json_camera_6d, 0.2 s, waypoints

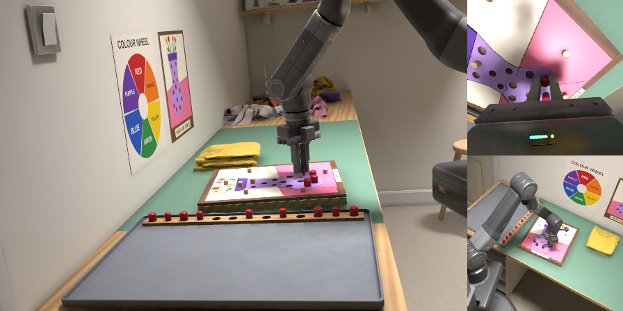R 178 33 1417, 10 97 23, 81 -21 55, 17. Base. Camera 420, -10 -97 -23
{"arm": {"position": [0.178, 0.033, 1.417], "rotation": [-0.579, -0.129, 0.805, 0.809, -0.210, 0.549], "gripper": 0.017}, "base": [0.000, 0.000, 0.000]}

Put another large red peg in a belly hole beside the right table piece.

{"arm": {"position": [0.179, 0.035, 1.419], "rotation": [-0.580, -0.131, 0.804, 0.809, -0.210, 0.549], "gripper": 0.027}, "base": [0.000, 0.000, 0.000]}
